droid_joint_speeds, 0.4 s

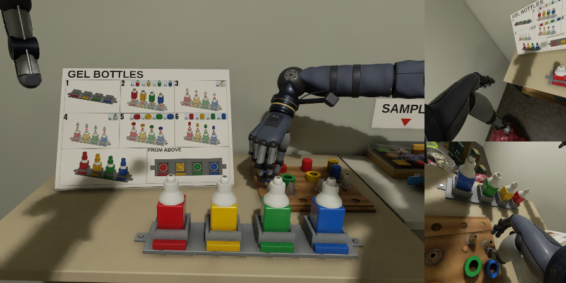R joints 75 54 -81 73 119 -77 -81, 551 -295 51, 0 0 -100, -7 100 0, 32, tips 15 23 124, 23 70 125, 6 70 125, -10 41 67, -22 39 59. L joints 101 53 -67 111 76 -96 54, 523 227 323, 0 0 -100, -100 0 0, 96, tips 15 12 123, 21 -106 124, 4 -106 125, -13 -107 122, -28 -104 102. Torso joints 588. Base. Camera 201 323 351, 62 -72 -31, -75 -66 2

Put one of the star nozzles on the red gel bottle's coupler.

[-0.11, -0.04, 0.00, -0.06, -0.02, 0.07, -0.08, 0.67, 0.000, 0.000, 0.000, 0.000, 0.000, 0.000, 0.000, 0.000, 0.000, 0.000, 0.000, 0.000, 0.000, 0.000, 0.000, 0.00, 0.00, 0.00, 0.00, 0.00, 0.00, 0.00, 0.00, 0.000, 0.000, 0.000, 0.000, 0.000, 0.000, 0.000, 0.000, 0.000, 0.000, 0.000, 0.000, 0.000, 0.000, 0.000, 0.000, 0.000, 0.000, 0.000]
